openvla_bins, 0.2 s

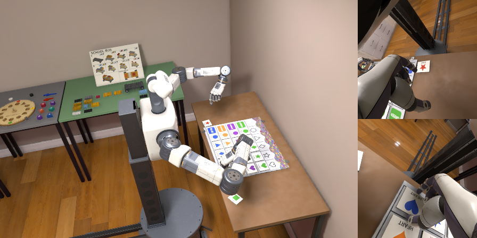R 283 305 1891, 11 77 62, -98 19 -6, 36, tips 15 13 124, 15 84 125, 6 44 71, -10 40 64, -22 39 57. L 257 -126 2266, 12 77 63, 69 -51 51, 50, tips 15 -2 125, 15 -91 125, 6 -43 74, -10 -40 66, -21 -39 59. Base. Camera 1474, -11 -77 -63

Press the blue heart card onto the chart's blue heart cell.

131 122 123 129 130 125 111 128 127 128 128 128 128 128 128 128 128 128 128 128 128 128 128 128 128 128 128 128 132 128 128 128 128 128 128 128 128 128 128 128 128 128 128 128 128 128 128
